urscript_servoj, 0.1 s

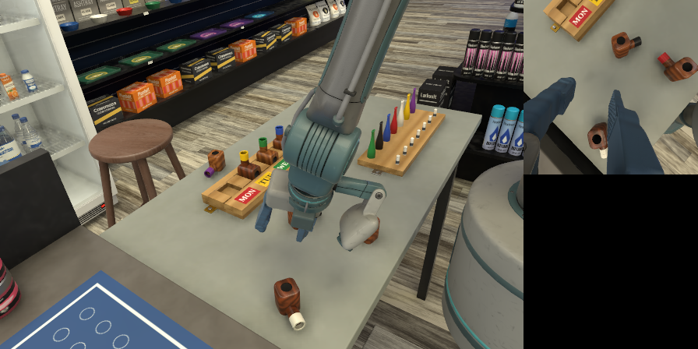R joints -61 29 131 -58 30 -15, 321 312 98, 39 -15 -91, -73 -65 -20, 55. Torso joints 248. Base. Camera -75 642 559, 69 -47 -55, -60 -80 -8
servoj([-1.0668, 0.4992, 2.2850, -1.0062, 0.5168, -0.2658])
rq_move(99)
set_torso([0.248])
set_base([0.000, 0.000, 0.0000])

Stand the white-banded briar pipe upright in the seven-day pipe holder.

servoj([-1.1685, 0.5282, 2.2679, -1.0410, 0.6073, -0.2916])
set_base([0.000, 0.000, 0.0001])
